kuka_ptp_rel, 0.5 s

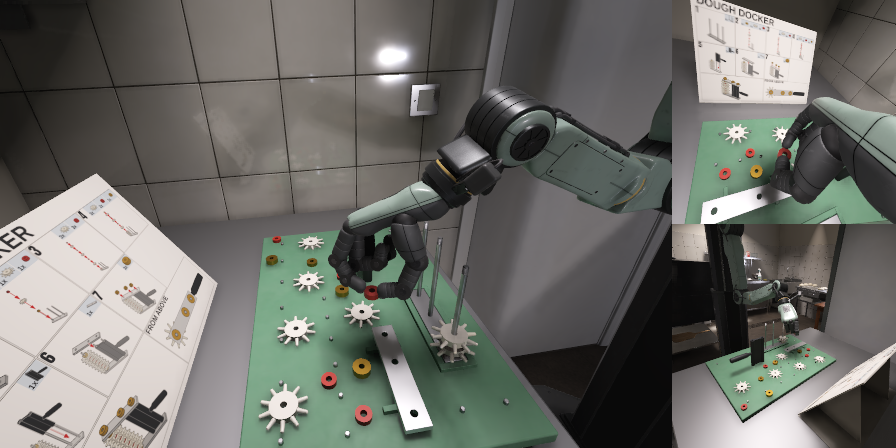R joints -19 3 111 -16 -77 51, 595 144 138, 14 26 -95, 89 -46 1, 6, tips 22 37 128, 25 71 131, 8 53 78, -13 50 70. Torso joints 816. Base. Camera 631 481 422, 2 -89 -46, -100 0 -4

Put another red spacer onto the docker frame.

PTP_REL {A1 -11.46, A2 -6.16, A3 15.49, A4 -15.56, A5 -18.88, A6 19.48}
GRIP(0.0)
